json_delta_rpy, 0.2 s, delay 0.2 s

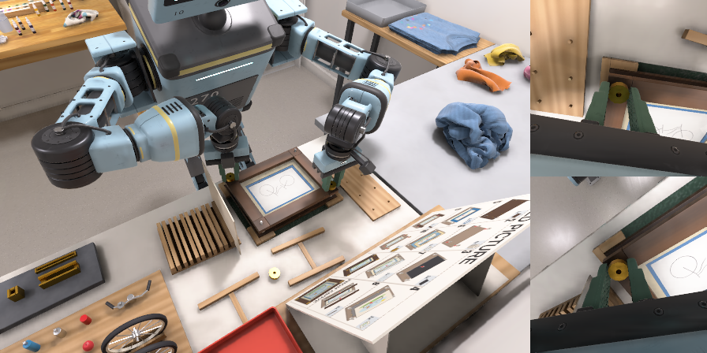R 359 -99 58, 0 0 -100, 37 93 0, 24. L 528 121 58, 0 1 -100, -7 -100 -1, 26. Base. Camera 904 -303 706, -57 33 -75, 52 86 -1

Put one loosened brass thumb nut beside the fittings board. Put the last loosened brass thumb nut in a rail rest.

{"right": {"position": {"x": -0.4, "y": -0.1, "z": 0.0}, "rotation": {"roll": 0.0, "pitch": -0.3, "yaw": 24.1}, "grip": 0.16}, "left": {"position": {"x": 0.4, "y": 0.1, "z": 0.1}, "rotation": {"roll": 0.0, "pitch": 0.0, "yaw": 24.1}, "grip": 0.15}}
